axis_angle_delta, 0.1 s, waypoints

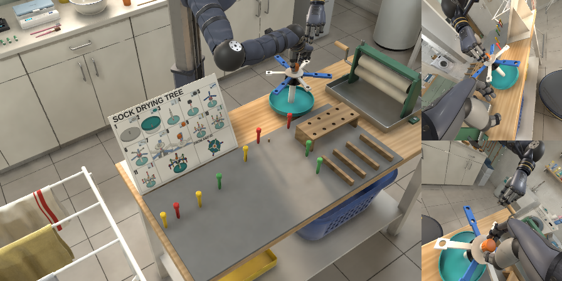R 406 -63 1062, 0 0 -100, 10 99 0, 23, tips 14 28 124, 24 67 125, 6 66 125, -10 42 57, -22 41 51. L 405 158 1062, 0 0 -100, -20 98 0, 35, tips 15 -22 124, 23 -72 125, 6 -72 125, -10 -40 66, -21 -39 60. Base. Camera 685 -1386 1984, -32 63 -71, 91 41 -5

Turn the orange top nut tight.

right position: -0.1 0.0 0.0; rotation: -0.01 0.00 -1.00 43.6; gripper: 0.9; thumb: 0.3 1.5 -0.4; index: -0.1 -0.9 -0.3; middle: 0.0 -0.7 -0.2; ring: 0.0 0.1 -0.1; little: 0.0 0.0 0.0
left position: 0.0 -0.1 -0.1; rotation: -0.51 0.86 0.00 0.5; thumb: -0.1 -0.1 0.0; index: 0.0 0.0 0.0; middle: 0.0 0.0 0.0; ring: 0.0 0.0 0.0; little: 0.0 0.0 0.0
base: 0.0 0.0 0.0
